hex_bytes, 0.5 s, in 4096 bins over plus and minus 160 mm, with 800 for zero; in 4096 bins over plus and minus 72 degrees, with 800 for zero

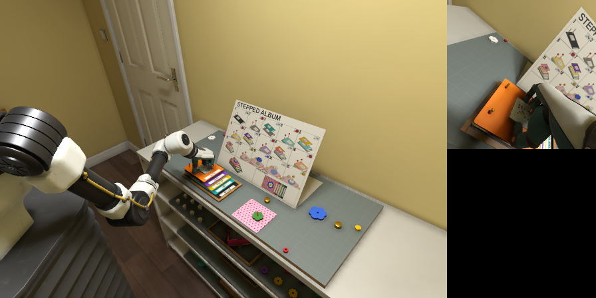R -140 701 903, 0 100 0, 73 0 69, 28, tips 16 18 107, 16 76 108, 7 45 63, -10 43 56, -22 42 51. Base. Camera 1558, -5 56 83, 100 8 0

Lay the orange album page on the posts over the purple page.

7FD7FA81A800800800DF8800800800800800800800800800800800800800800800800800800
